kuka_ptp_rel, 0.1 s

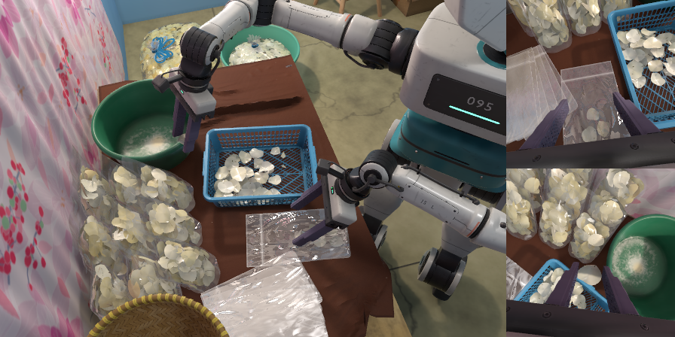R joints -34 95 53 97 -97 95 35, 432 -558 194, 25 -19 -95, -44 -90 6, 45. L joints 77 -8 -83 86 57 -68 36, 434 -244 73, 30 -49 -82, -86 -52 0, 85. Torso joints 295. Camera 892 -31 999, -47 -34 -81, -52 85 -5

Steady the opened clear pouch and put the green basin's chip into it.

R: PTP_REL {A1 -4.21, A2 2.84, A3 2.85, A4 1.83, A5 0.00, A6 -0.91, A7 7.20}
R: GRIP(43.9)
L: PTP_REL {A1 0.11, A2 0.00, A3 0.11, A4 0.03, A5 0.12, A6 -0.10, A7 -0.02}
SET_torso({t1 -1.2})
